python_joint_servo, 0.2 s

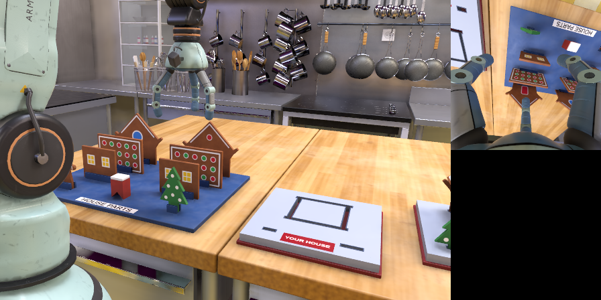R joints 9 -2 111 1 65 -82, 369 -60 238, -1 -1 -100, 30 96 -1, 114, tips 0 -66 147, 56 32 147, -56 32 147. Torso joints 287. Base. Camera -362 -467 385, 88 37 -28, 40 -92 3
arm.servo_j([0.159, -0.041, 1.932, 0.010, 1.132, -1.433])
arm.gripper.move(0.114)
arm.move_thumb(0.000, -0.066, 0.147)
arm.move_index(0.056, 0.032, 0.147)
arm.move_middle(-0.056, 0.032, 0.147)
torso.move(0.287)
base.move(0.000, 0.000, 0.000)

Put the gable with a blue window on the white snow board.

arm.servo_j([0.055, 0.019, 1.865, 0.005, 1.136, -1.163])
arm.gripper.move(0.098)
arm.move_thumb(0.000, -0.061, 0.147)
arm.move_index(0.046, 0.026, 0.147)
arm.move_middle(-0.046, 0.026, 0.147)
